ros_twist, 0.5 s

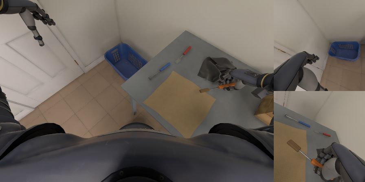R 345 -423 135, 1 0 -100, 95 32 0, 10, tips 16 35 123, 21 61 126, 4 60 125, -13 58 122, -28 57 109. L 495 357 308, 0 0 -100, -100 0 0, 96, tips 15 12 123, 21 -106 124, 4 -106 125, -13 -107 122, -28 -104 102. Base. Head 0 66. Camera 110 0 598, 41 0 -91, 0 -100 0

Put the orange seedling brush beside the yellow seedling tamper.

right_twist: {linear: {x: -0.201, y: -0.112, z: 0.000}, angular: {x: -0.01, y: 0.00, z: -0.37}}
right_gripper: {position: 0.000}
right_thumb: {thumb_x: -0.003, thumb_y: 0.000, thumb_z: 0.001}
right_index: {index_x: 0.000, index_y: 0.000, index_z: 0.000}
right_middle: {middle_x: 0.000, middle_y: 0.000, middle_z: 0.000}
right_ring: {ring_x: 0.000, ring_y: 0.000, ring_z: 0.000}
right_little: {little_x: 0.000, little_y: 0.000, little_z: 0.000}
left_twist: {linear: {x: 0.000, y: 0.000, z: 0.000}, angular: {x: 0.00, y: 0.00, z: 0.00}}
left_gripper: {position: 0.096}
left_thumb: {thumb_x: 0.000, thumb_y: 0.000, thumb_z: 0.000}
left_index: {index_x: 0.000, index_y: 0.000, index_z: 0.000}
left_middle: {middle_x: 0.000, middle_y: 0.000, middle_z: 0.000}
left_ring: {ring_x: 0.000, ring_y: 0.000, ring_z: 0.000}
left_little: {little_x: 0.000, little_y: 0.000, little_z: 0.000}
cmd_vel: {linear: {x: 0.000, y: 0.000}, angular: {z: 0.000}}
head: {pan: 0.00, tilt: 0.00}
